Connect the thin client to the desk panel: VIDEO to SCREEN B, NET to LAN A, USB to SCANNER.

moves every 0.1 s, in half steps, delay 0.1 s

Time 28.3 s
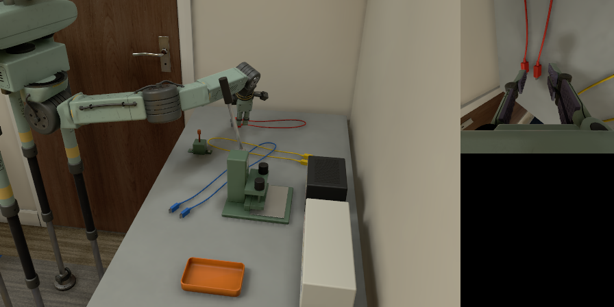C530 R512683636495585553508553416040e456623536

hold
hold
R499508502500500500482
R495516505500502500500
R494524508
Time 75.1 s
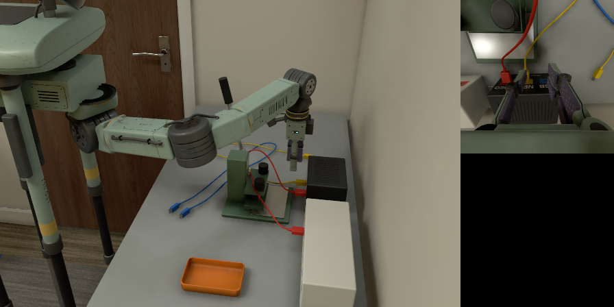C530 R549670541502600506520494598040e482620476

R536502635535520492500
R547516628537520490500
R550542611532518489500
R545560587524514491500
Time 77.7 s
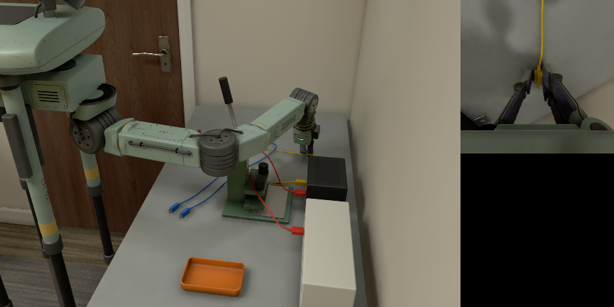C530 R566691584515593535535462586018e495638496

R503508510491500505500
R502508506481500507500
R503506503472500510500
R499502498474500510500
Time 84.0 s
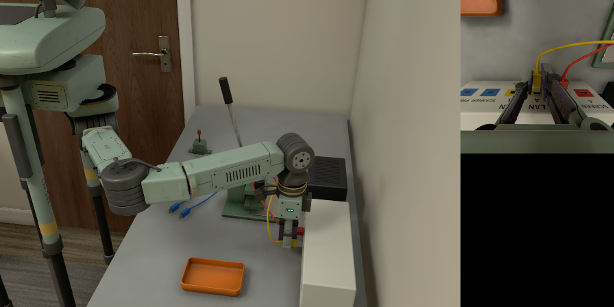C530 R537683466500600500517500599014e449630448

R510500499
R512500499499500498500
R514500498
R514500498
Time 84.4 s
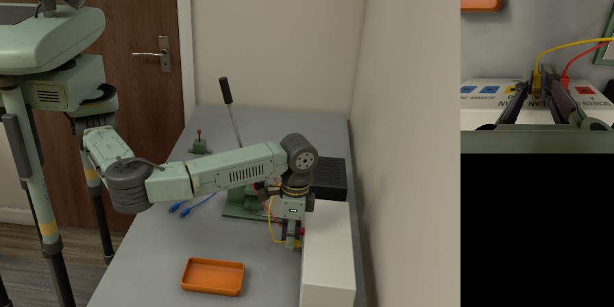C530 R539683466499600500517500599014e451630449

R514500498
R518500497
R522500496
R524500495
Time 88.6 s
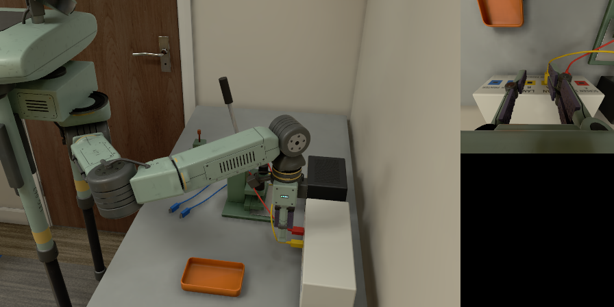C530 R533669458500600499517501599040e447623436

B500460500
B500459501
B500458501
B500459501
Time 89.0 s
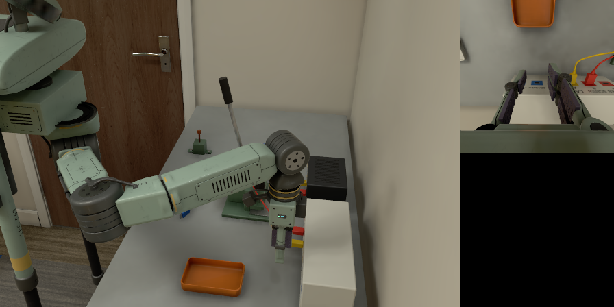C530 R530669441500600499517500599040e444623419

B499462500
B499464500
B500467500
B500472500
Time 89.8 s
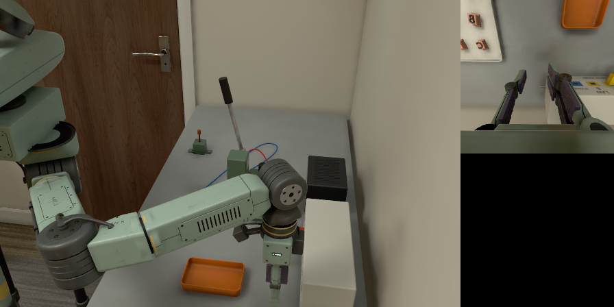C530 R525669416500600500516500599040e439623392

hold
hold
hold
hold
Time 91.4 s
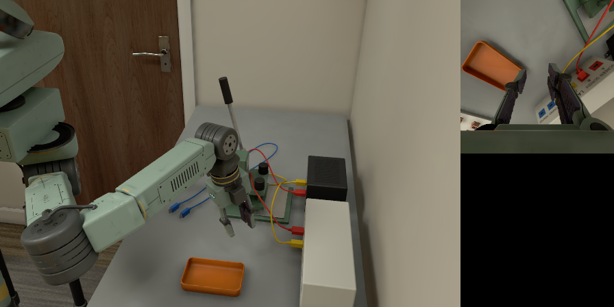C530 R506669467521597511584476549040e435618391

R450500608509572481500
R452500601505568482500e577446566
R448502602503566482500e617482589
R446504603501566483500e631476623
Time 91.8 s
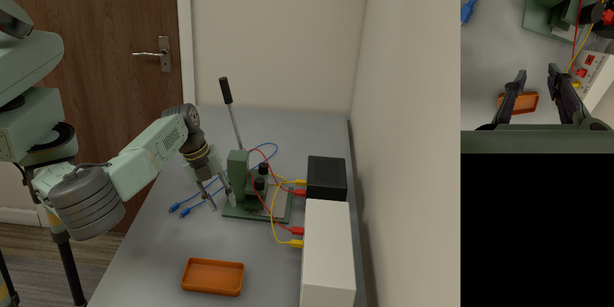C530 R495669489538593499593462500040e445605401

R438514597499562484500e626474651
R427526587498558484500e611478670
R420540570496550487500e596506668
R421548550495540491500e574528652
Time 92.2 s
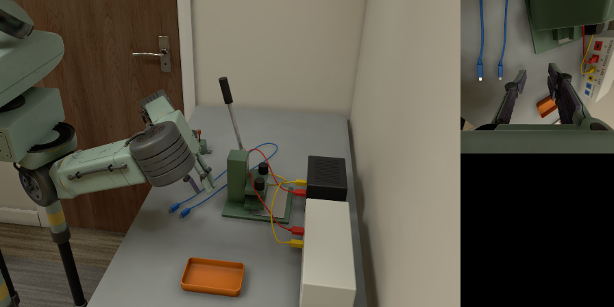C530 R481673509544587479579451463040e472601431

R429548535498530494500e549528621
R446538524499516498500
R465526514500506500500
R481514505
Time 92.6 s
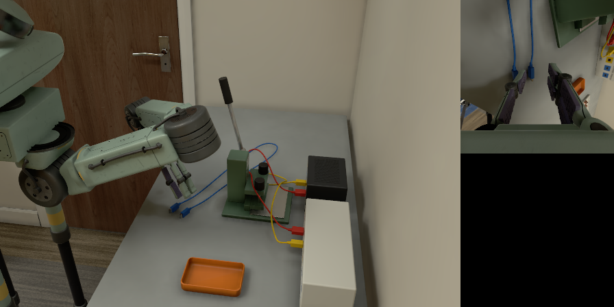C530 R467682516543585469569447451040e483605458

R490508503
hold
hold
R500500500
hold
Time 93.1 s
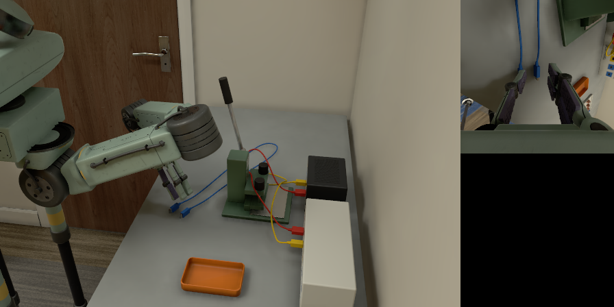C530 R466683516543585469569447450040e484606461

hold
R501508498500500500478
R503518495
R506524492
R507526490
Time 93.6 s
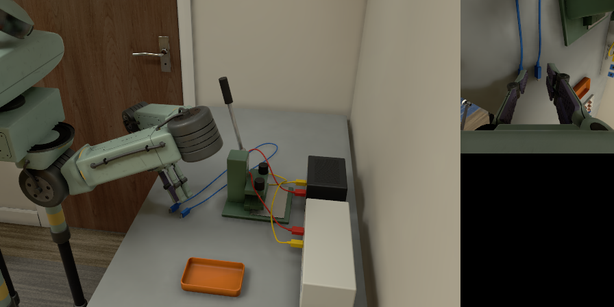C530 R466686516543585469569447450032e485607461

R508522491
R507518494
R505518496
R501518498
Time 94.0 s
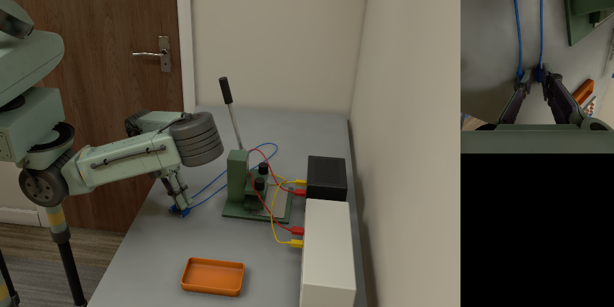C530 R468690514543585469569447450018e485609460

R503512497
R509506495
R512508492
R512508492
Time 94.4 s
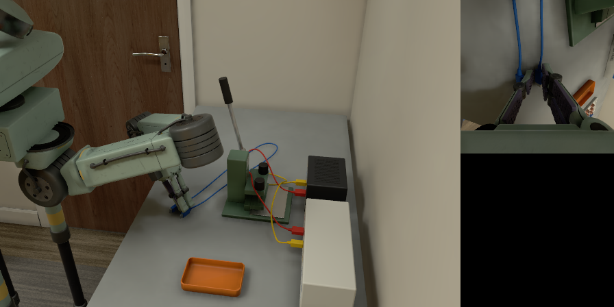C530 R469691513543585469569447451018e485610459

R512510492504500507500
R510510493511500516500
R507508496517502522500
R505506496520502526500
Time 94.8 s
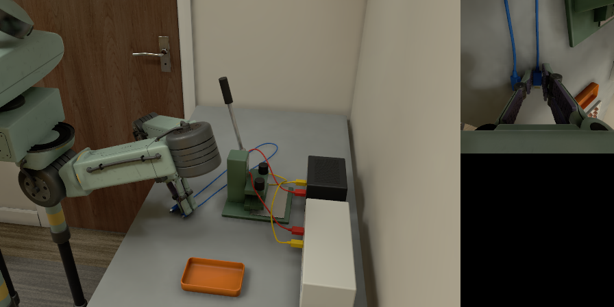C530 R471692512537589473572454448018e484610452

R505506496520500528500
R505504496520500528500
R505504496520500528500
R505504496520500526500
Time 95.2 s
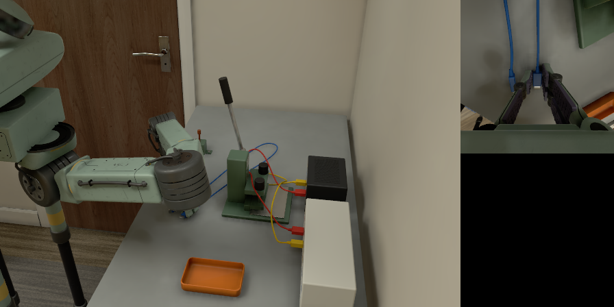C530 R472693511518597487579478442018e480617434

R505502496517500524500
R505502496517500522500
R503502497512500513500
hold
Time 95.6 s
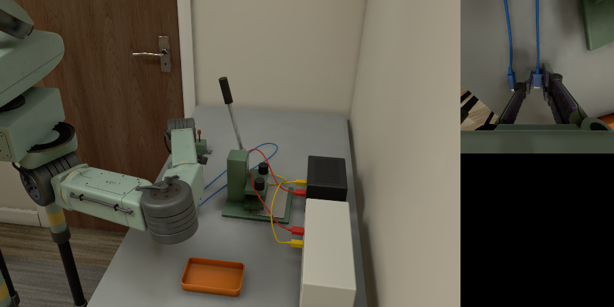C530 R473694510501600500581499441018e475626421

R501500502500500500500
R501500502500500500482
hold
hold
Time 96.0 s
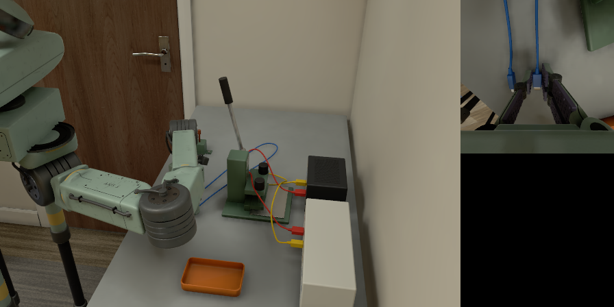C530 R473694510500600501581500441017e474627420

hold
R500500500498500501500
hold
hold
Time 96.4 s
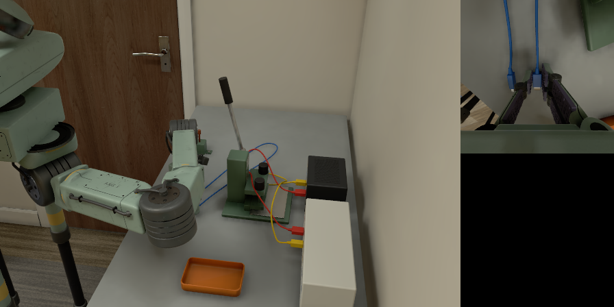C530 R473694510500600500581500441016e474627420

hold
R501490498
R502474493500498500500
R504442484500494500500e484484482
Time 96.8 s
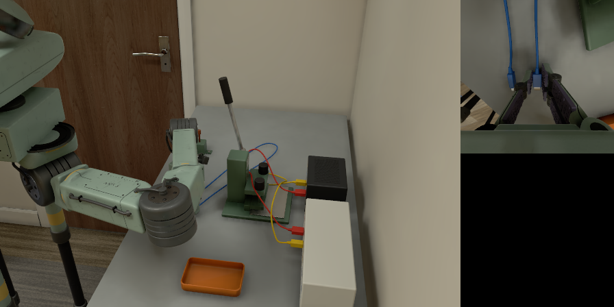C530 R473692510500600500581500441016e474626420

R508410477500486500500
R521386471500472500500
R539384468498456501500
R570404470497442503500e483464490
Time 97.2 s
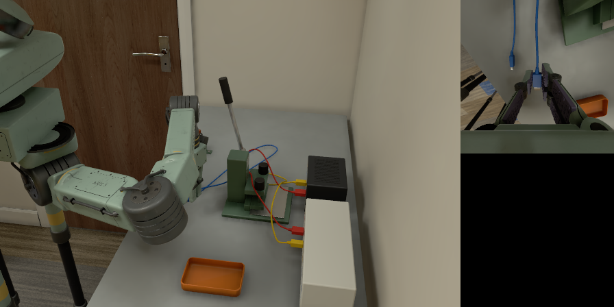C530 R476672505501600500589499454016e469620415

R603430473499434502500e495474505
R625458479498426501500e505474517
R632480483498422499500e518488528
R635488487497418497500e526498534
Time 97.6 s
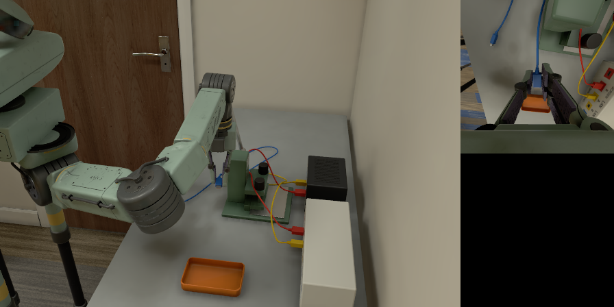C530 R498659499499600499600501503016e468615416

R638490494499416496500e529492544
R632492517499416496500e541494565
R617494548499418496500
R591500586498420494500
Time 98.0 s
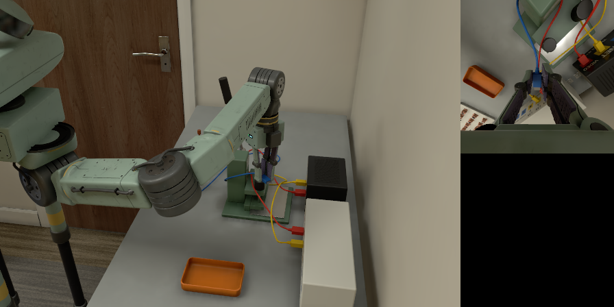C530 R526656501500600499580501560016e475614426

R561506614498424494500
R543508629499432496500
R535512631501442496500
R530530629501452496500
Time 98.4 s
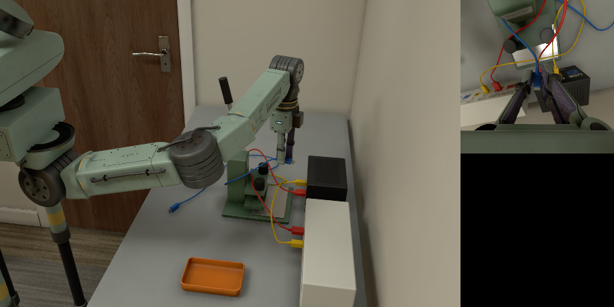C530 R539657525502600499538501592016e486616451

R528554615501464498500
R521584575501480498500
R516604533
R515592508
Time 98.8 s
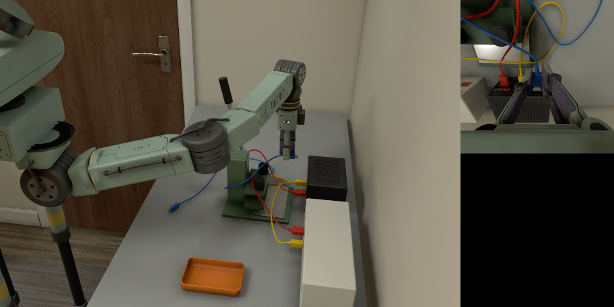C530 R545670544503600499517500599016e489621473

R513562501
R512536499
R510518499
R506506500
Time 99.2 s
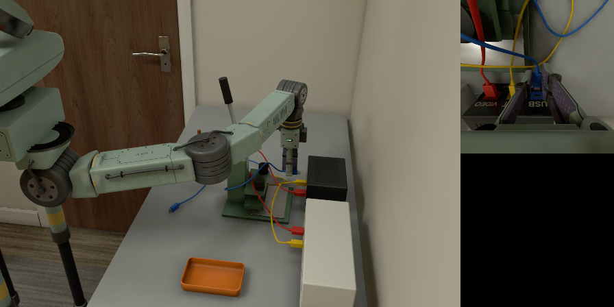C530 R547682544503600500517500599016e491628473

hold
hold
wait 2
R504500499
R508500500
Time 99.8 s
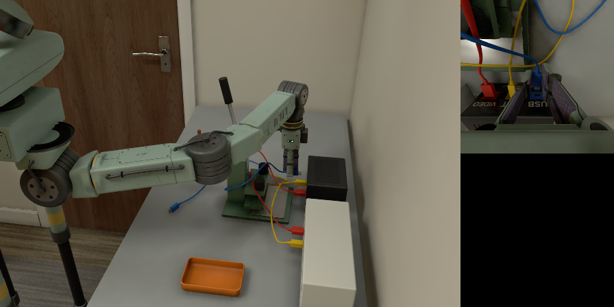C530 R548682544503600500517500599016e491629473

R510502499
R512502499
R512502499500500500500
R512500499
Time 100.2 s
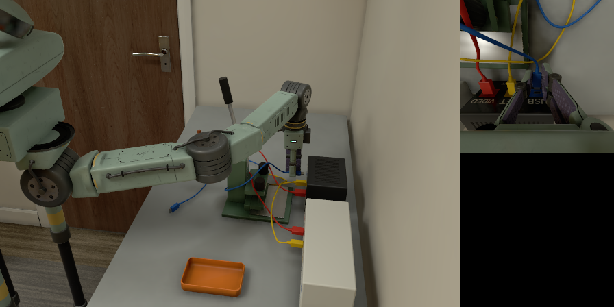C530 R550682544503600500517500599016e491629475

R512500499
R512500499
R512500499
R512500499
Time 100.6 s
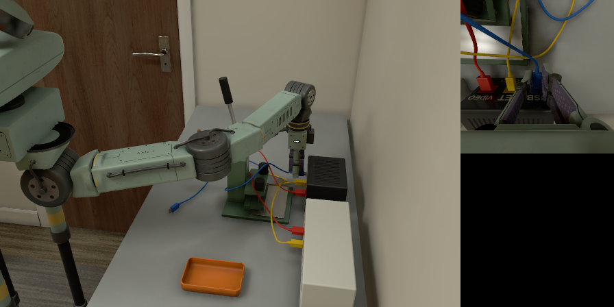C530 R552683544503600500517500599016e490629477

R516500498
R520500496
R522500496
R524500495
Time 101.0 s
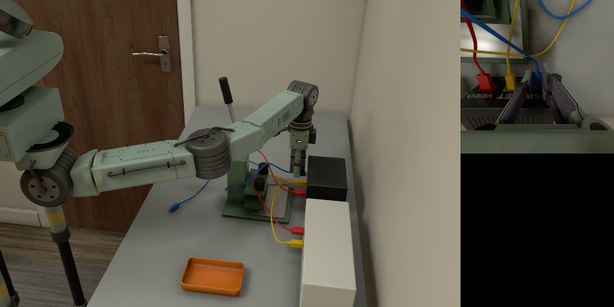C530 R553682544501600499517500599016e490629479

R522500496
R516500498
R510500499
R506500498
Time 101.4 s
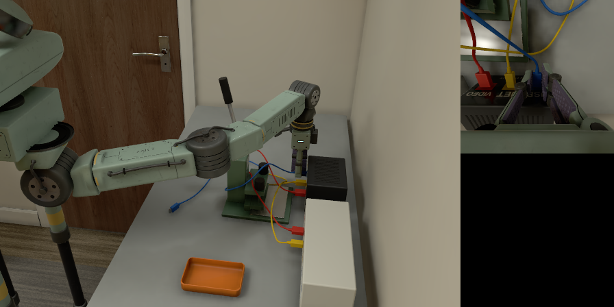C530 R554682544501600499517500599016e490629480

R502500499
R500500500
R498500501
hold
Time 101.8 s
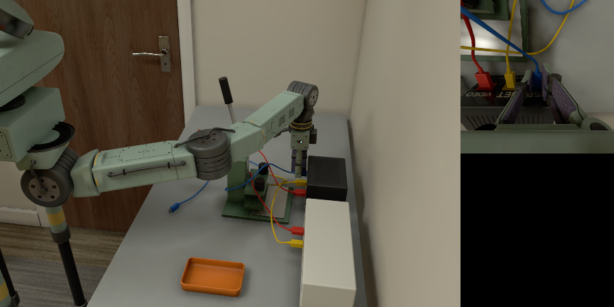C530 R554683544503600500517500599016e491629478

hold
R498500501500500500510
hold
hold
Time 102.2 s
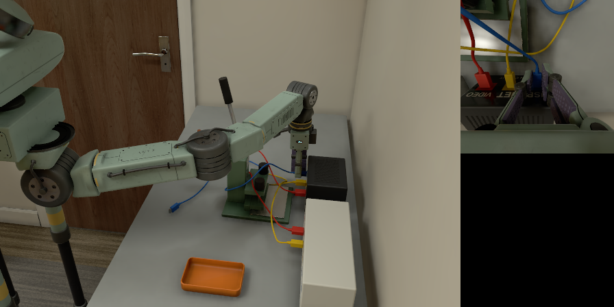C530 R554683544503600500517500599019e490629478

hold
R499498498
R499490498
R500474500500500500514
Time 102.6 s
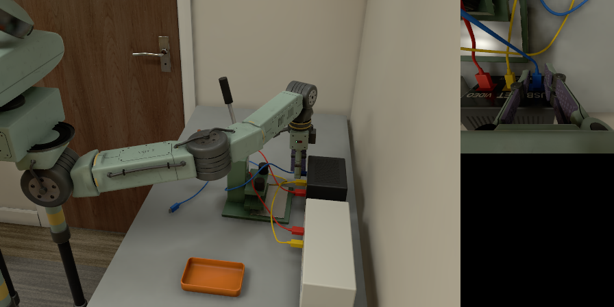C530 R553682544503600500517500599026e490629477

R498440499
R493408491
R484398467
R480406435501504502500
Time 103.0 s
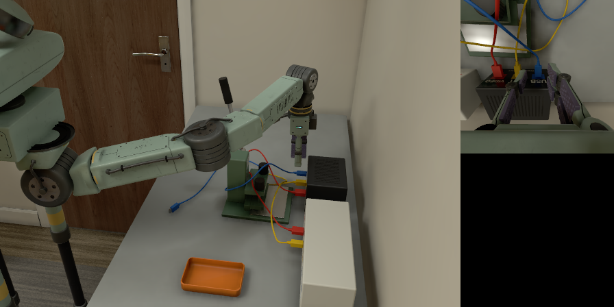C530 R552668542504600500517500599040e490623478

R472438402504518501500
R466470381508532500500
R458492375512542499500
R450498381513550496500
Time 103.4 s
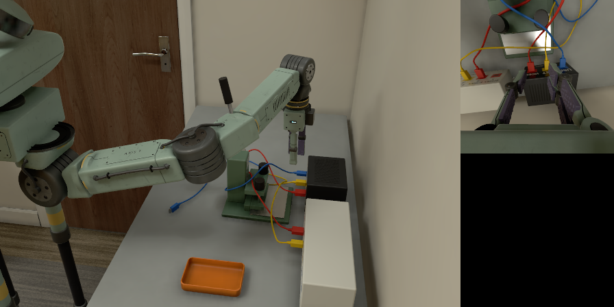C530 R546656520505600503533495594040e487616456

R426502400513558494500e442512354
R402502424515564494500
R382504457516568491500
R373504484516572489500
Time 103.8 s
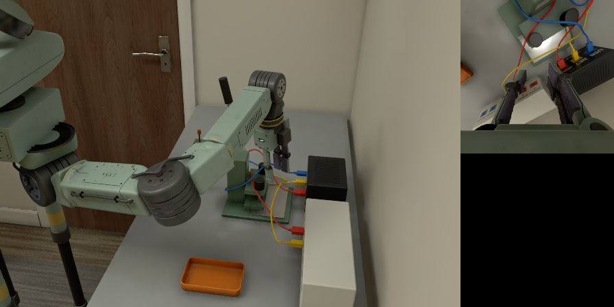C530 R529656501515598510569483570040e475617424

R367506500513574486500
R365506507510574485500
R370510518508574483500
R376518531506572484500e501432539
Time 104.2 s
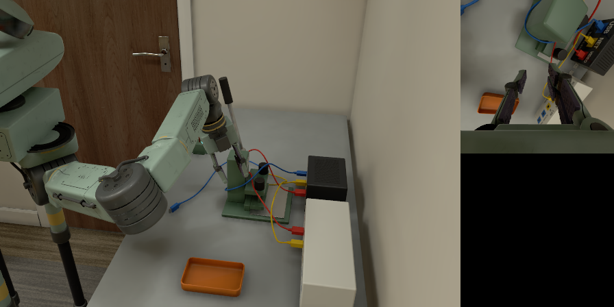C530 R501657501532595506592468524040e461610410

R377526550504570484500e552458589
R386530559500566485500e586472636
R394538567498562486500e577450676
R401550568496556487500e552442697
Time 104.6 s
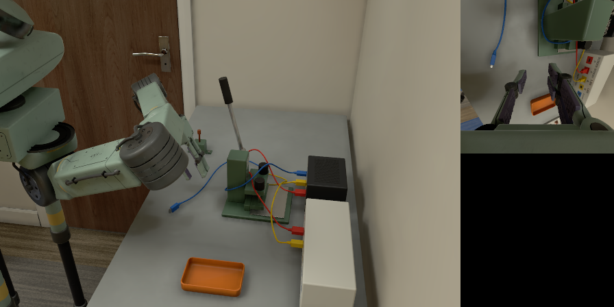C530 R475662512543590488587456477040e469599427

R417566553495546489500e551496681
R435580535498538492500e558562652
R459574518499526496500e545568600
R479554506499512498500
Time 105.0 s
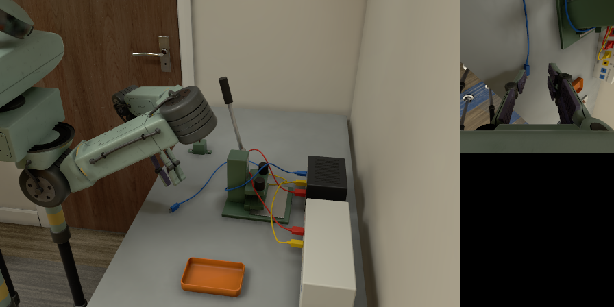C530 R459677522544585471571448453040e481598466

R492532500
R496518499
R500508500
R500504500500502500500
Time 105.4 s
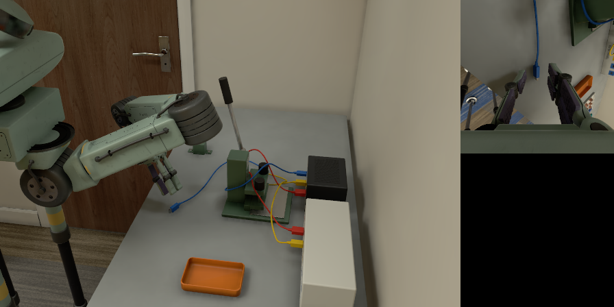C530 R458683522543585469569447451040e484603473

hold
hold
hold
R501506498500500500478
R503516495
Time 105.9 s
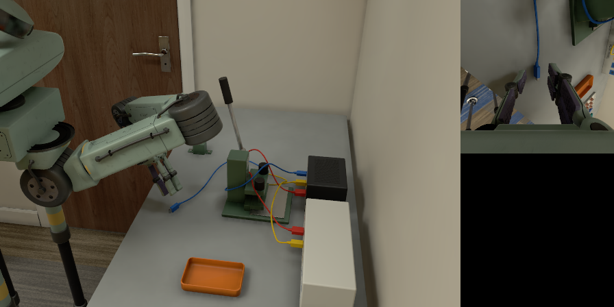C530 R458684522543585469568447450040e484604474

R504522493
R506524490501502502500
R506520492
R507518494
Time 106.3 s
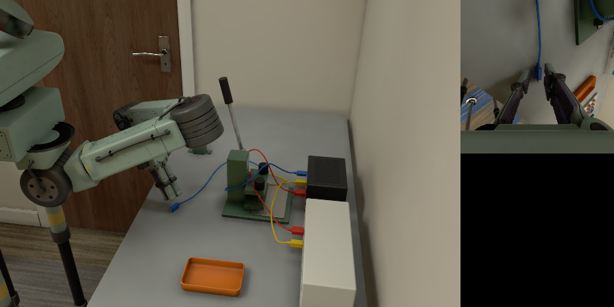C530 R459688521543585468568447450022e485606473

R505518496
R503518497
R505510496
R509504493
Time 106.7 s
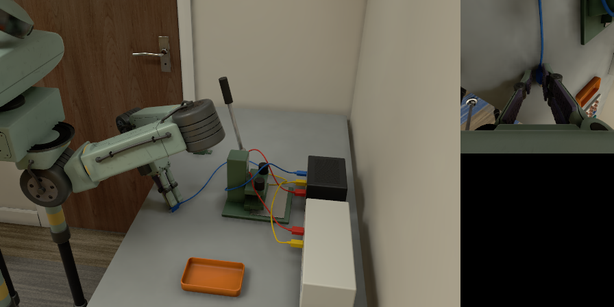C530 R460692520542585468568447450018e486608472

R510506493
R510508493
R510508493506500507500
R510508493512500513500
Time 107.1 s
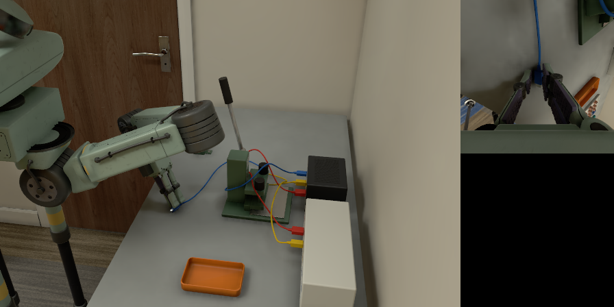C530 R461692518543584468568447450019e485607470

R507508494517500522500
R503506497520500526500
R505504496520500528500
R505504496520500528500
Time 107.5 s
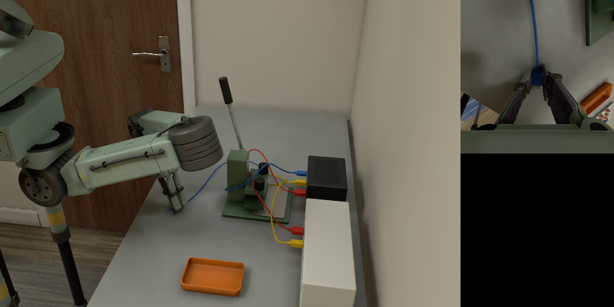C530 R463692517530593477574462445018e485610454

R505504496520500528500
R505502496520500526500
R505502496520500526500
R506502498517500522482
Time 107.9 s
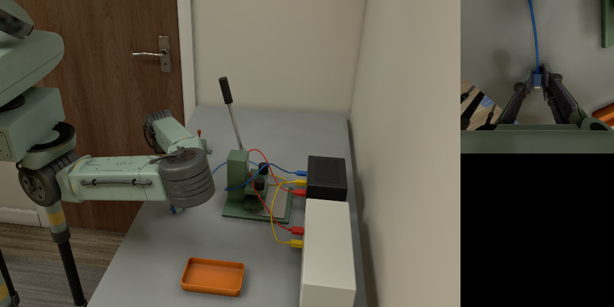C530 R464693516511599492580486441018e481619435

R504502499510500514500
hold
hold
R500490500
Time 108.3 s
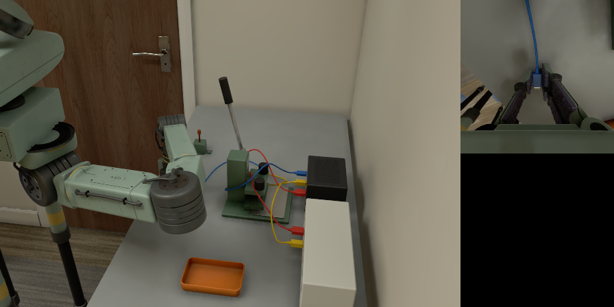C530 R465693516500600500580500440017e478625427

R500476500
R501444498500494500500e493482496
R506416492500486500500e487474489
R523404471500470500500e474480468
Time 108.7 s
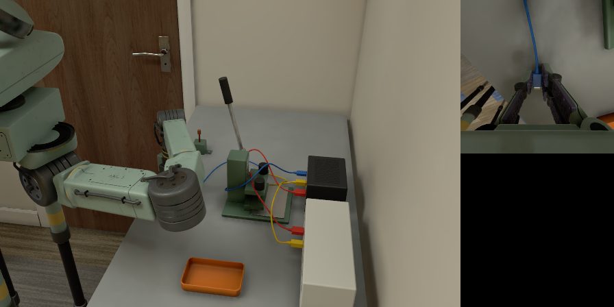C530 R465687516500600500581500442016e477622426

R541412447499454502500e465496450
R559442423499438502500e456522433
R572472409498428501500e443516425
R577492403498424501500e432492430
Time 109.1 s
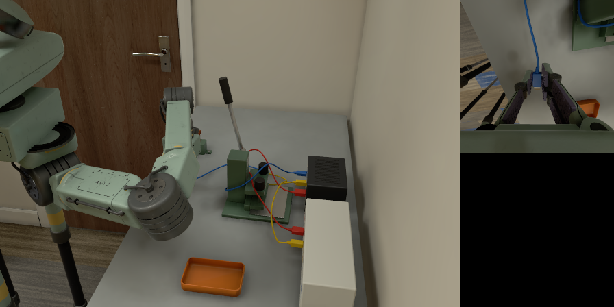C530 R473670506499600501596501471016e470622416

R578498401498418501500e434494438
R573500406498418499500e443492452
R573502406498416499500e447486461
R573500406498416499500e456492469
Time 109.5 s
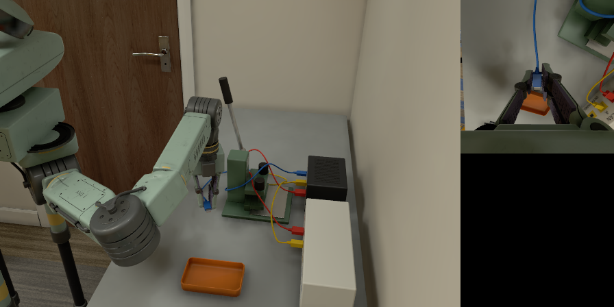C530 R489669485499600500596501529016e456621403

R575500404498416499500e466506474
R577502403498418499500e470496482
R578502401498422499500e477500486
R577508405498432499500e491518490
